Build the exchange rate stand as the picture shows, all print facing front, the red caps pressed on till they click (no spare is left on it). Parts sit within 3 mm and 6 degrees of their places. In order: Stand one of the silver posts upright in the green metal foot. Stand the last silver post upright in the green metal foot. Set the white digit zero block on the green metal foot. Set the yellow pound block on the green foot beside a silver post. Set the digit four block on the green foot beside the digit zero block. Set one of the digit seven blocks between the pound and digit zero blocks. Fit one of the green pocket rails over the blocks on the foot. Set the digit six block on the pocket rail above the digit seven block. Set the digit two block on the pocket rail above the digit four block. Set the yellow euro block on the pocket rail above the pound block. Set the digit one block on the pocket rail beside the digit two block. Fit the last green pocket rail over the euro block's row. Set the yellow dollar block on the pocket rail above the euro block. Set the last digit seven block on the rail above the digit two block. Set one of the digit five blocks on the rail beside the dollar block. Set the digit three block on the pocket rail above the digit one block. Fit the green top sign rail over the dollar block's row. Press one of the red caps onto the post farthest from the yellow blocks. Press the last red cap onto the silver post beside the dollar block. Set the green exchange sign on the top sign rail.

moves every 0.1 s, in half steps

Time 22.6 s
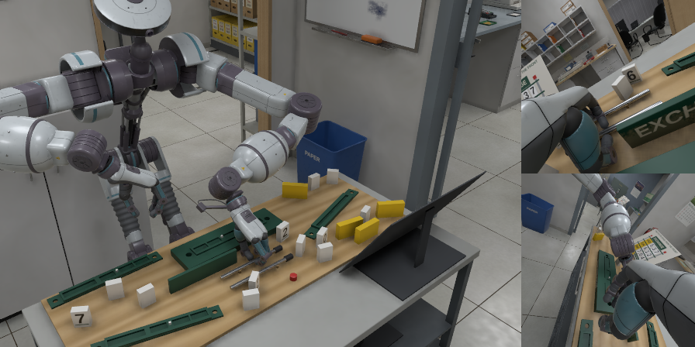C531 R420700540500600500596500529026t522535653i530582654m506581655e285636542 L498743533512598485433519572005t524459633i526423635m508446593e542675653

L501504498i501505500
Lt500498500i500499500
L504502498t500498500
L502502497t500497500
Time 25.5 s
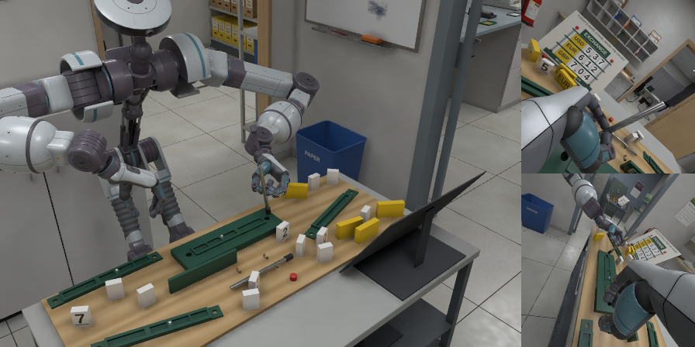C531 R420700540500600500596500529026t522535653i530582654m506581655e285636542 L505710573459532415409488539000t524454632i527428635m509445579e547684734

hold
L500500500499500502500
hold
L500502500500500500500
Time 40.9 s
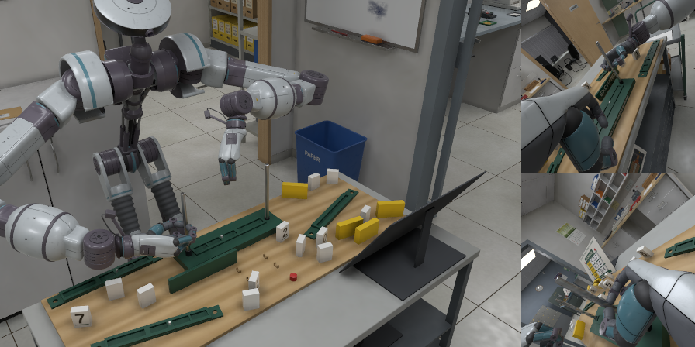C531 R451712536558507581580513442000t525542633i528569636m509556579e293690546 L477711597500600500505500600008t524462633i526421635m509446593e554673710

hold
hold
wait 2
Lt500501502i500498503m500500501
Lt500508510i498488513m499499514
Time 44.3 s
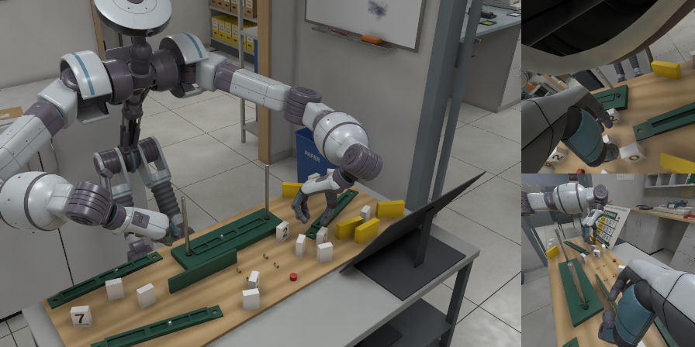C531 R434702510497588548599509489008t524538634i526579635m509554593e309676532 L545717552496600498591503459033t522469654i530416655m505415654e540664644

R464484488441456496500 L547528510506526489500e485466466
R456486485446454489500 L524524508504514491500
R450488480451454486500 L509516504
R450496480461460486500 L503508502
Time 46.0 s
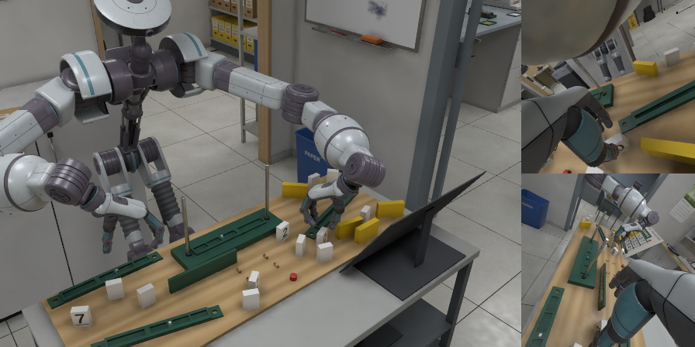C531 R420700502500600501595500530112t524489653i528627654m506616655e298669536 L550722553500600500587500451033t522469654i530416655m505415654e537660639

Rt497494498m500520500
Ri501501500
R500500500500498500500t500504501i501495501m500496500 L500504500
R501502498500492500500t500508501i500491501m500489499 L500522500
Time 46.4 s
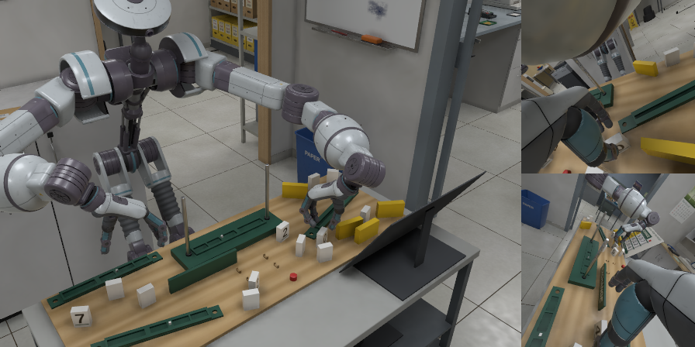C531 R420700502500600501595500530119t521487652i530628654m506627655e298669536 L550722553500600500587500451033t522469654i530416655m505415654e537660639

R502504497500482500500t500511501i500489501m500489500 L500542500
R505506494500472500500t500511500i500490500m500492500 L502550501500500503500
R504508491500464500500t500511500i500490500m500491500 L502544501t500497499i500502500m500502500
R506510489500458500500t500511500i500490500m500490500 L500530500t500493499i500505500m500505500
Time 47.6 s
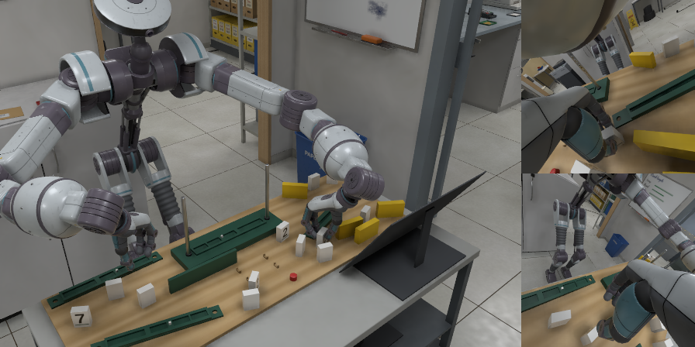C531 R423707497501600501531499595036t522528653i530585655m506584655e327675527 L550732553499600500587501451016t521461653i530425655m506424655e536666638

R506516489499448502500t499500500i500498500m500499500e547454480 L500498500t503476492i500515495m500508497
R506516489498446503500t500504499i500495499m500497499e549450481 L500476500
R507518490498446503500t500501500i500498500m500498500e548450483 L498452499500498500500i499515495e507472508
R507516490499446502500t500504500e545450486 L492428494500484497500m500508497e517464518
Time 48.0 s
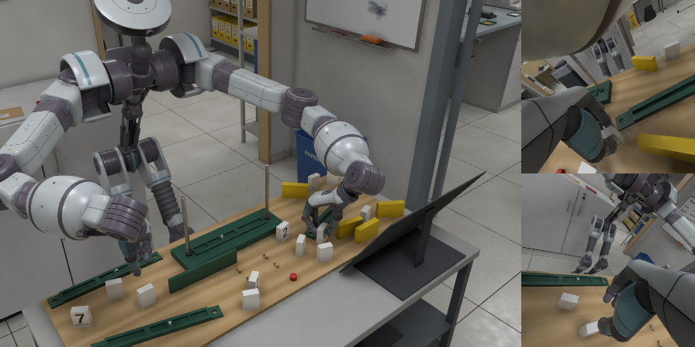C531 R424710494500600500498500600030t521531653i530581654m506582654e336665523 L550728553499600500587501451015t521460653i530425655m506424654e537664639

R506518489499448502500t500502500i500499500e546456489 L484422488499466494500e523468530
R506518489499448502500t501511498i500492498m500496499e542452491 L472432481498446493500e529480544
R507520490499448502500t500502500i501500500m500501500e540446493 L462444474499434492500e529486552
R504520491499452502500i500502500m500501500e535450494 L454460475499426492500e531494558
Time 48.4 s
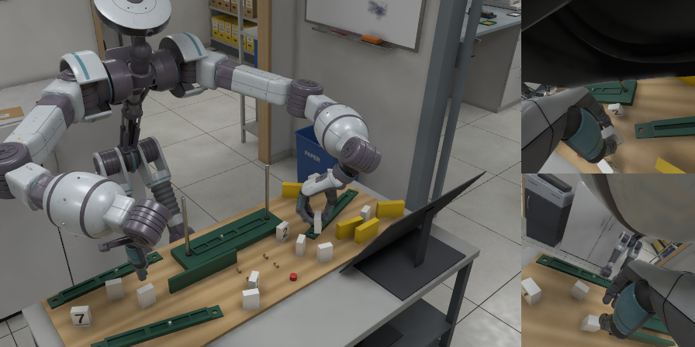C531 R425714492500600501458499591022t522537652i530579654m506581654e345655521 L544713549506600501599494488014t521460653i529425655m505425654e542658646

R504522491499458502500e531462496 L445462477498424493500e533494562
R503524492497470500500e522476497 L437468481498424496500e531496568
R504524495497478500500e516486499 L428470483498424499500e528494563
R501518498e510488500 L422474487498424499500e526490562
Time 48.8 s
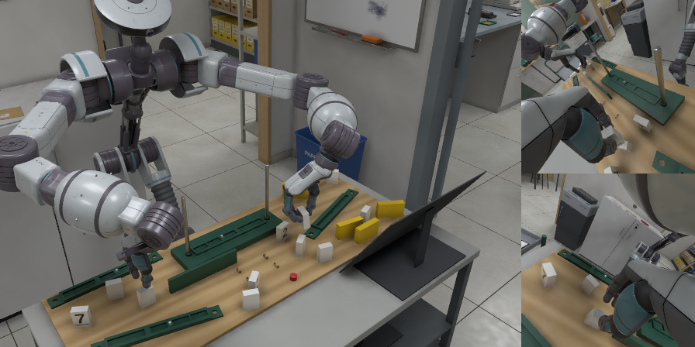C531 R426719491500600500440500580026t522535653i530581654m506582654e350650521 L531706545509599506591489540014t521460653i529425655m505425654e547657657

R500510500500496500500e506488499 L416476489497424500500e524486558
Re500492500 L410482493496424499500e521484553
R500502500 L405486497494426501500e517480545
L406490499493428502500e512476534
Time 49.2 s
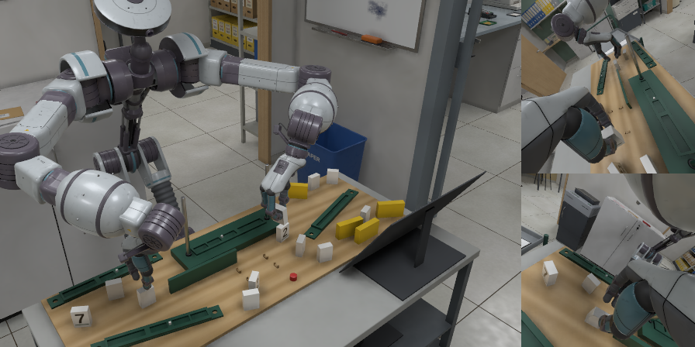C531 R426719491500600500440500580026t522535653i530581654m506582654e350648521 L516703544508599509564488576014t521460653i529425655m505425654e551652667

L409494502493432502500
L408498503492436501500e502494507
L408502506493438500500e498500493
L407506508491438498500
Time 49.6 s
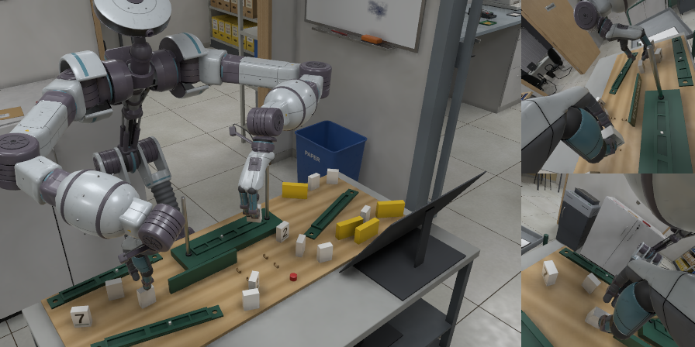C531 R426720491500600500440500580026t522535653i530581654m506582654e350649521 L495703545503600508517492598014t521460653i529425655m505425654e552650668

R500498500 L407508508490436497500
L402514511486436495500
L399522515483434492500
L401530516480432487500e457520403
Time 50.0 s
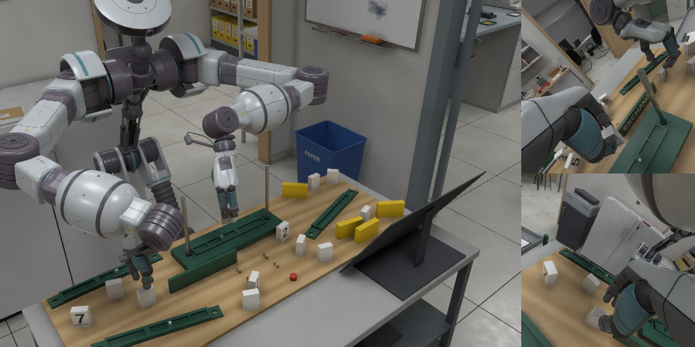C531 R426719491500600500440500580026t522535653i530581654m506582654e350648521 L475705547504600499472502596014t521460653i529425655m505425654e548651658

L415548517477434480500e442530387
L434562518476440475500e435540387
L460566513481460478500e447544418
L482556507491480486500e466536455
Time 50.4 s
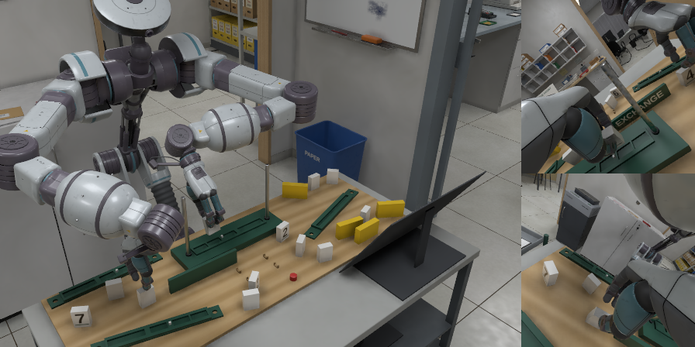C531 R426720491500600500440500580026t522535653i530581654m506582654e350649521 L464715549518598489443520580014t522460653i529425655m505425654e537659639

L498538503498492493500e486522482
L500520503
hold
L500500500501502498500
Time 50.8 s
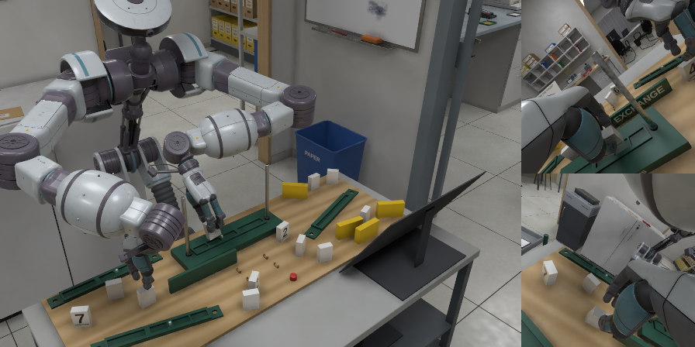C531 R426719491500600500440500580026t522535653i530581654m506582654e350649521 L464720550521597488441522577014t522460653i529425655m505425654e536662637

hold
hold
hold
L504514498499500502500
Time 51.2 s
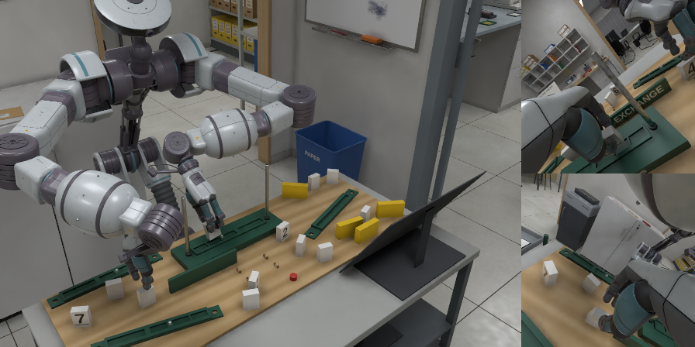C531 R426720491500600500440500580026t522535653i530581654m506582654e350649521 L464720550522597488442522578014t522460653i529425655m505425654e536662637

L505526496
L506526499499500502500
L502514501497500500500
L496506505
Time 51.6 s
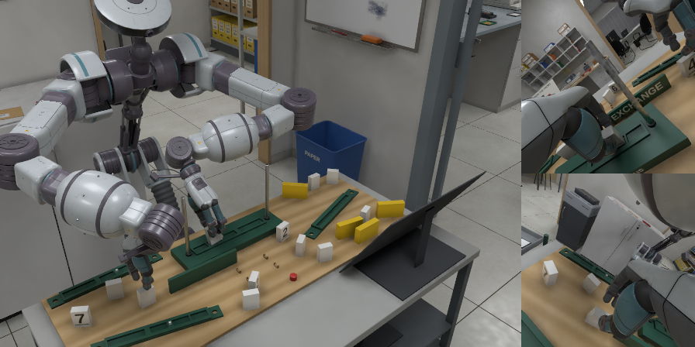C531 R426720491500600500440500580026t522535653i530581654m506582654e350649521 L465725549521597487441523578014t522460653i529425655m505425654e536665638

L494504505
L499502502506500505500
L504502495513500510500e505490504
L508502489519500514500
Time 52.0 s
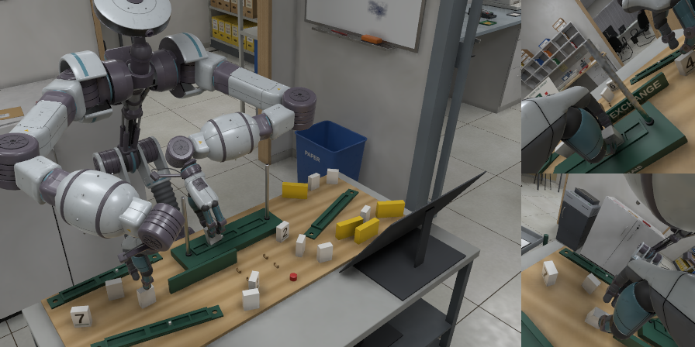C531 R426719491500600500440500580026t522535653i530581654m506582654e350648521 L465725549517598492441516579014t522460653i529425655m505425654e536664638

L508502486522500517500
L505500486518500516500
L504500488510500513500
L504502495502500511500
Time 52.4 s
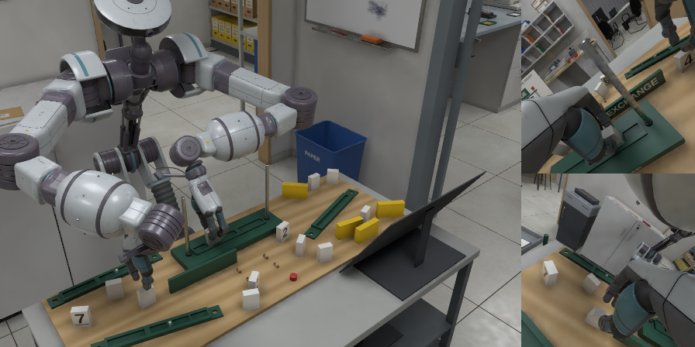C531 R426720491500600500440500580026t522535653i530581654m506582654e350649521 L465725548508600503440502580014t522460653i529425655m505425654e537664639

L506504502493500512500
L508506506490500513500
L508506506493500510500
L505506504496500505500
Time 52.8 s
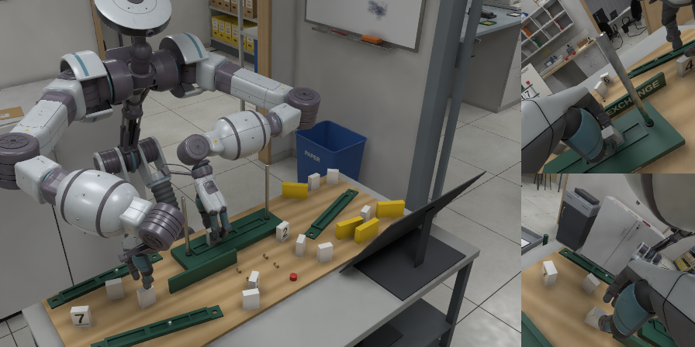C531 R426719491500600500440500580026t522535653i530581654m506582654e350648521 L467726548500600499440501580014t522460653i529425655m505425654e540667644

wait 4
L500504500t501489497i500508498m500504499
L500502500t499500500i500501500m500501500
Lt500501500i500499500m500499500
hold
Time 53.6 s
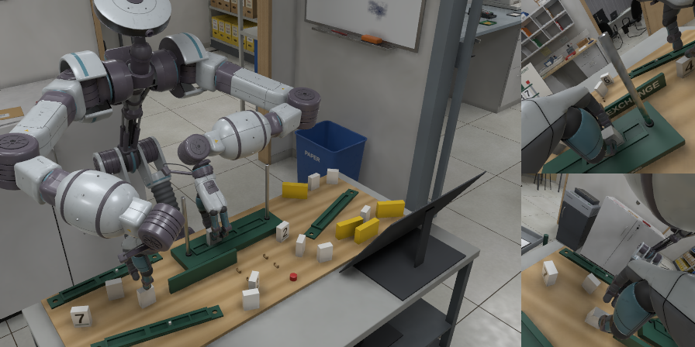C531 R426720491500600500440500580026t522535653i530581654m506582654e350649521 L467726548500600498440501580017t521462653i529424655m505424655e540667645

Lt500500499i500499500m500499500
L500498500t500501500i500499500m500499500
L500478500t500505500i500495500m500494500e503482500
L507456500500502500500t500502500i500496499m500497499e506468502
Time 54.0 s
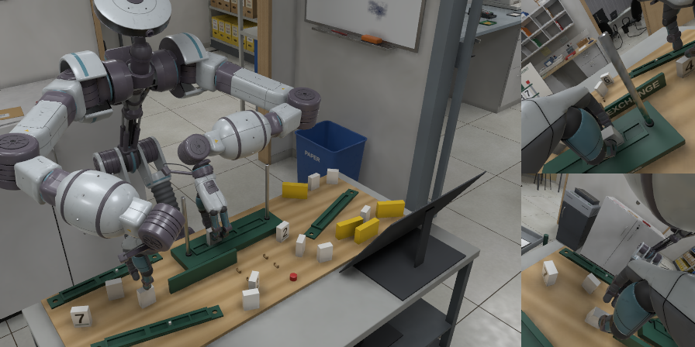C531 R426720491500600500440500580026t522535653i530581654m506582654e350648521 L467726548500600499440501580020t521463653i529423655m505423655e540666645

L538446503500506500500t500504500i500495500m500495500e523460530
L573454509501512498500t500501500i500498500m501499500e538466563
L606460515504516498500t500503500i500496500m501496500e546466589
L622468517504518498500e544468598
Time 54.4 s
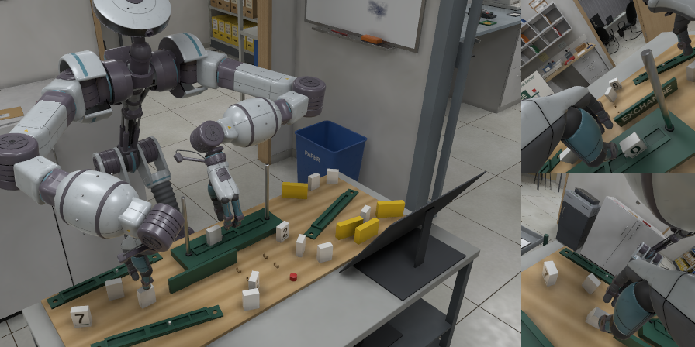C531 R426719491500600500440500580026t522535653i530581654m506582654e350648521 L479715550501600500446501584029t521467653i529417655m506418654e546658655

L628476519504518498500m500498500e542472604
L627478517502518497500i501499500e536476602
L627480517502516497500e528480596
L627482517502516497500e521484586
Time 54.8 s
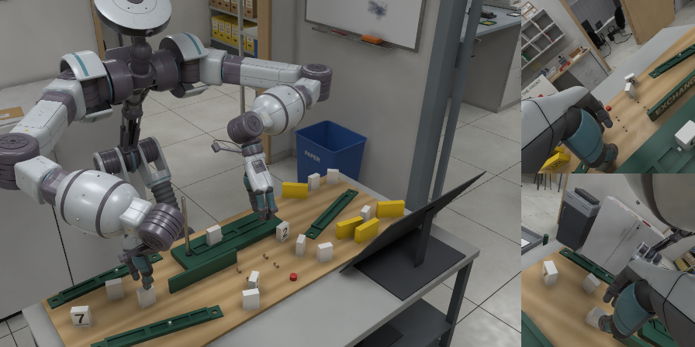C531 R426719491500600500440500580026t522535653i530581654m506582654e350648521 L505711553503600502457500590033t521468653i530415654m506416654e554653675

L628488519501514498500e516488579
L629492521501512498500m500499500e512490574
L629498521501512498500e510494570
L626502525500510497500e506496562
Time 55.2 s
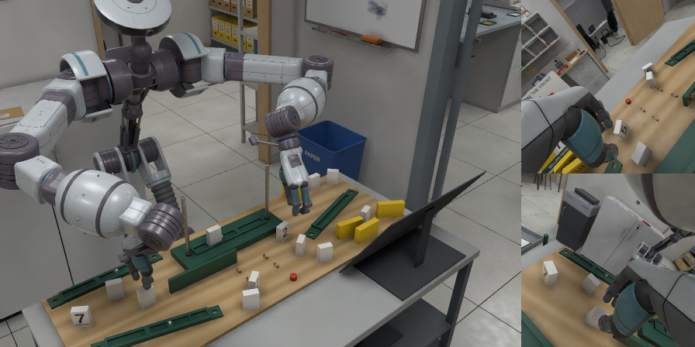C531 R426719491500600500440500580026t522535653i530581654m506582654e350648521 L531708557505600503466499594033t521468653i530415654m506415654e556651691

L627510527501508498500e505500556
L626510532500506497500e503502550
L622520537501506498500e502508551
L622522541498506499500e500508550
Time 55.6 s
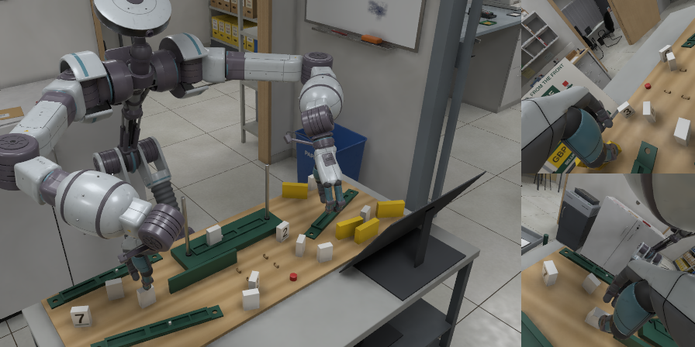C531 R426720491500600500440500580026t522535653i530581654m506582654e350649521 L557711563507600503471499596033t521468653i530415654m506415654e557652702

L620526547499506502500e499508544
L619528551498506503500e498510546
L617520555498508503500e498508543
L613520559498510503500e498508536
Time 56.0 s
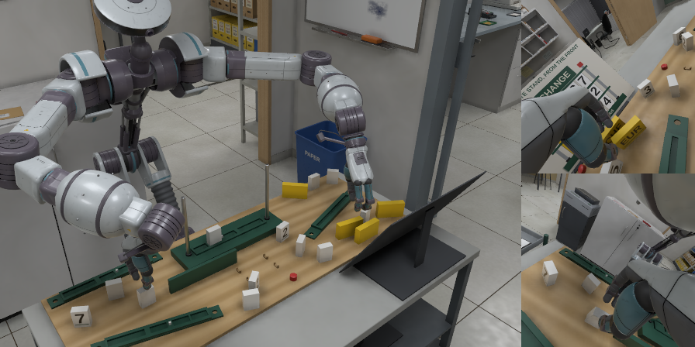C531 R426719491500600500440500580026t522535653i530581654m506582654e350648521 L581716573505600502476499597033t521468653i530415654m506415654e557653711

L607514560499512504500
L603506557496514505500
L597504555498516506500
L587506550499516504500
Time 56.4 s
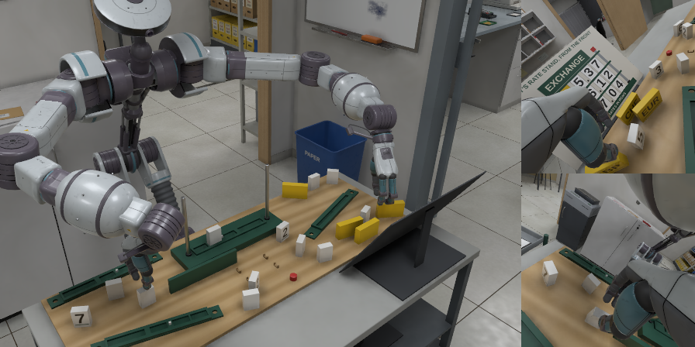C531 R426719491500600500440500580026t522535653i530581654m506582654e350648521 L599718584502600500484500599033t521468653i530415654m506415654e556656715

L561512535499512502500e501506496
L534522521500506500500
L514518508
L504512501
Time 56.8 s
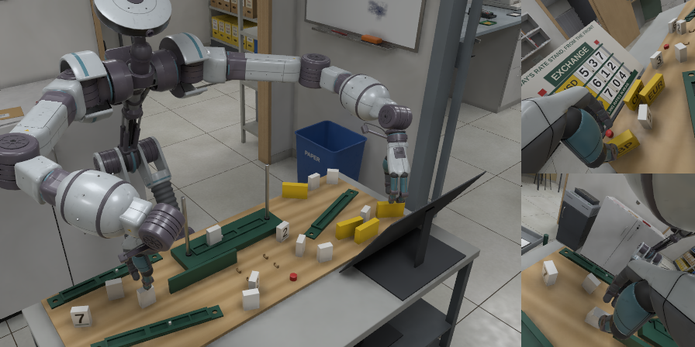C531 R426720491500600500440500580026t522535653i530581654m506582654e350648521 L611721590500600500491500600033t521468653i530415654m506415654e556657714

hold
hold
hold
R500520500500496500500e508494499 L499522504
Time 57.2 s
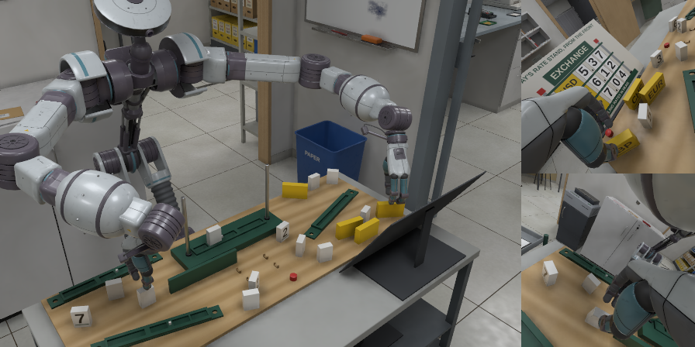C531 R426720491500600500440500580026t522535653i530581654m506582654e350648521 L611722590500600500491500600033t521468653i530415654m506415654e556658714

R498540499500494500500e510490500 L499542504
R498550499499494502500e513498500 L499554504
R500540497499496502500t500501500m500499500 L501542498t500499500i500501500m500501500
R498528499t500504500i500497500m500495500 L500528500t500496500i500504500m500504500
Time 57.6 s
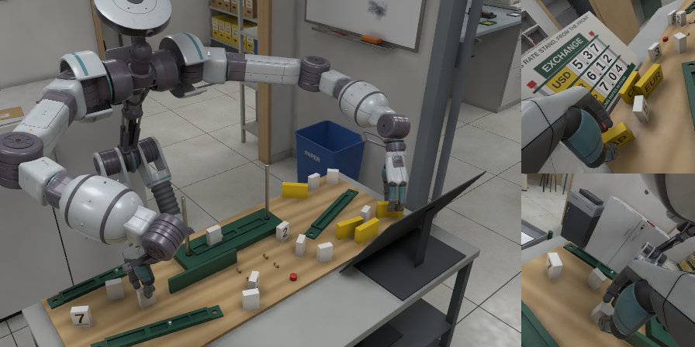C531 R426728491499600500437500578026t522535653i530581654m506582654e353648521 L611731591500600500491500600033t521468653i530415654m506415654e556661714

R498514499 L500514500
R499504502t500504500i500496500m500495500 Lt500496500i500505500m500504500
Rt500504500i500496500m500495500 Lt500497500i500505500m500504500
Rt500499500m500495500 Lt500497500i500505500m500504500
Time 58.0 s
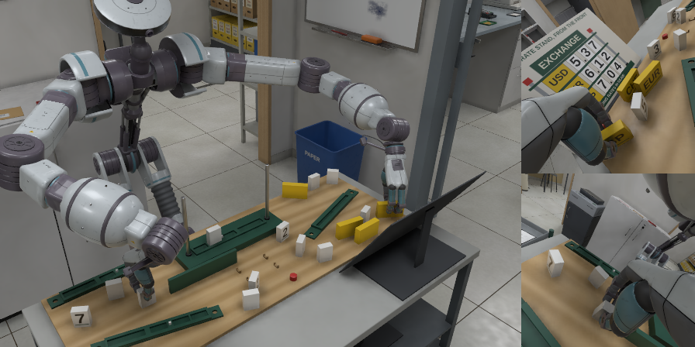C531 R425730490499600499437500577018t522539653i530577654m506576655e353649521 L611732591500600500491500600023t521464653i530421655m506420654e556661714

Rt500503499i500499499m500499499 Lt500497500i500505500m500504500
Rt501513496i500494498m500498498 Lt500497500i500505500m500504500
R500498500t502522493i500490496m500496497 Lt500501500i499500500m500504500
R500484500t502523493i500487496m501493497 Li500499500m500505500
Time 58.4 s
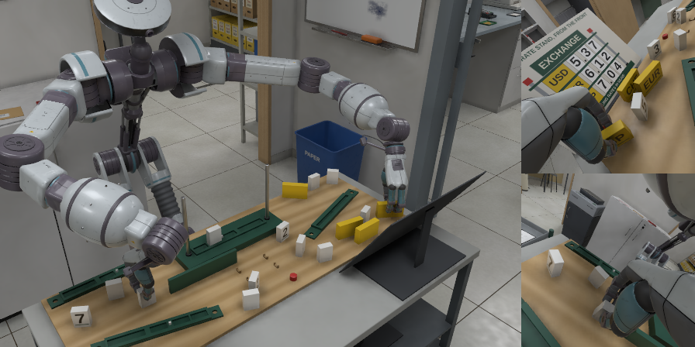C531 R425730491499600500437500577015t522541652i530577654m506576654e353649521 L611732591500600500491500600018t521463653i530425655m506424654e556661714

R500464500t502521493 L500496500t500495499i500504499m500500499
R500444500e496472499 L499476502t501484496i500511497m500502498
R500432500m500492497e497454500 L498452499t502476493i499515495m500504497
R500436500e502446501 L490428487498496499500t503476492i499515494m500507497
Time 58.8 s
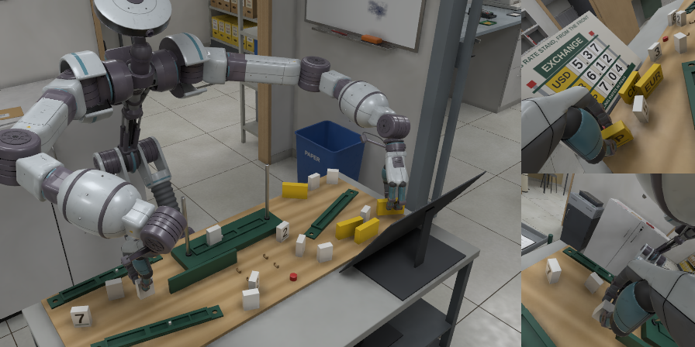C531 R425720490499600499437500578014t522541652i530576654m506576654e351644521 L611728591500600500491500600015t521461653i530426655m506424654e556660714

R500450500e500456503 L475420474498494499500i499516494
R500474500 L451422446497488498500
L429430425495484496500t503478493
L409440415495482494500e504472478
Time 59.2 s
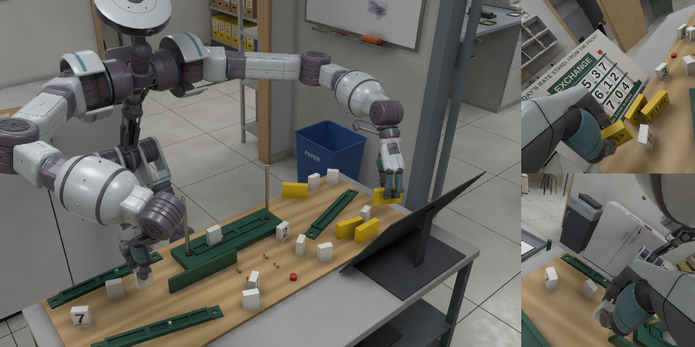C531 R426713491499600499437500577014t522541652i530576654m506576654e351638521 L604714583502600498485502599014t521460653i529426654m505425654e557654713

L400444420495482494500e504472475
L390448430494482495500e502476477
L383456443494482495500e501482478
L377466451494482495500e501488476
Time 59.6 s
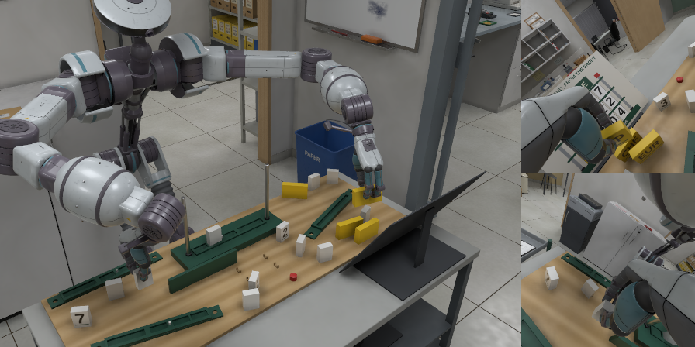C531 R425713490499600500437500578014t522541652i530576654m506576654e352638521 L581702566507600494471507595014t521460653i529426654m505425654e557649708

L372472454494482495500e501492468
L367480461494484495500e500494463
L366486469495484496500e500498457
L362488477495484496500e499498452
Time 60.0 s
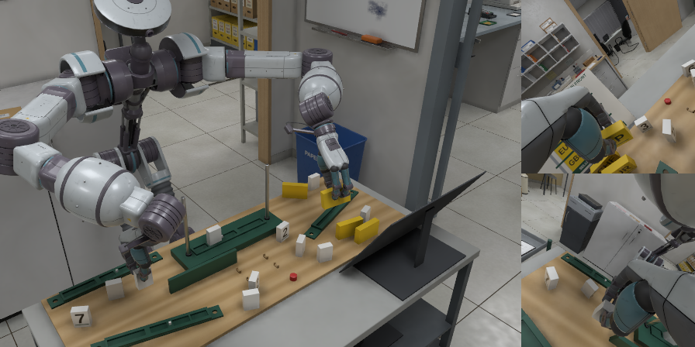C531 R426713490499600500437500578014t522541652i530576654m506576654e352638521 L554698558511599491460513591014t521460653i529426654m505425654e557648702

L362496484495484496500e498502446
L362504492495486496500e495506439
L362510497495486496500e493508435
L362520507497486498500e491514431
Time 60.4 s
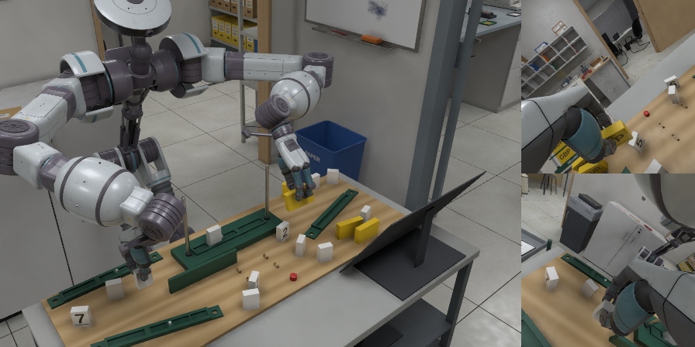C531 R425713490499600500437500578014t522541652i530576654m506576654e352638521 L526698556515598488451517585014t521460653i529426654m505425654e556649690

L365528517497486498500e486518425
L374542531497488498500e486528435
L388552543497490498500e487534448
L414566558497492500500e490540473
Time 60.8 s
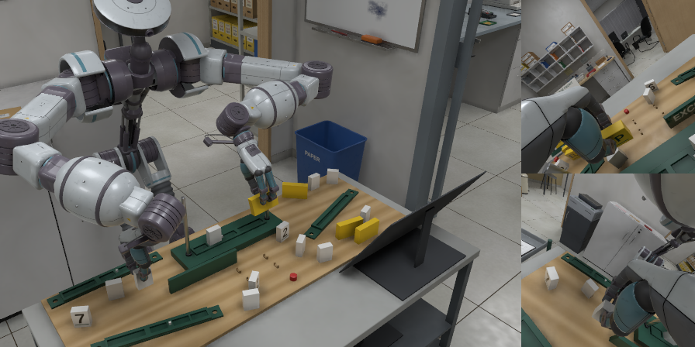C531 R425713490499600500437500578014t522541652i530576654m506576654e352638521 L501705562517597486444521580014t521460653i529426654m505425654e554654678

L442572561499494502500
L471570546500496503500
L488558523
L498536506
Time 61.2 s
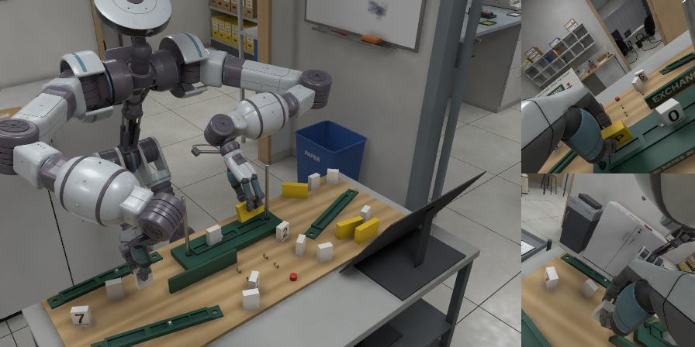C531 R426713491499600499437500578014t522541652i530576654m506576654e351638521 L493718571517597485441522578014t521460653i529426654m505425654e553663678

L499518502
L500504500
hold
hold
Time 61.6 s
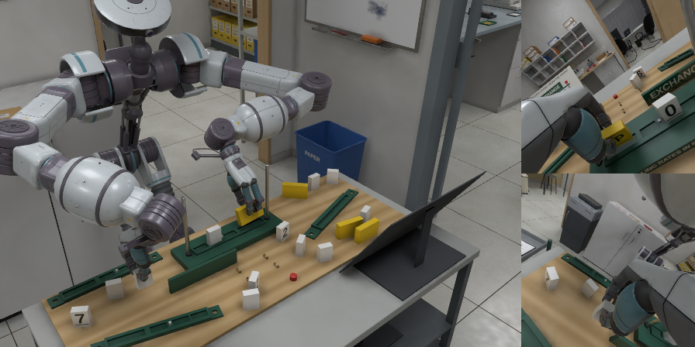C531 R425713490499600500437500578014t522541652i530576654m506576654e351638521 L493720571517598486441522578014t521460653i529426654m505425654e553664678

L500500500
hold
hold
L501514498498500503500e501502506
L502526497495498506500
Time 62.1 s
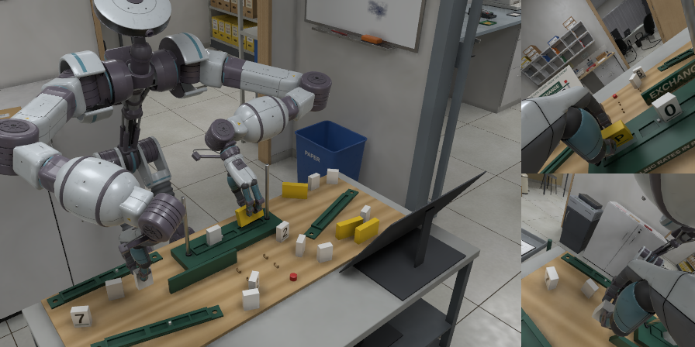C531 R425713490499600500437500578014t522541652i530576654m506576654e351638521 L493721571516598485441522578014t521460653i529426654m505425654e553664679

L502526497
L501514498
L498506503
L495502506502500501500
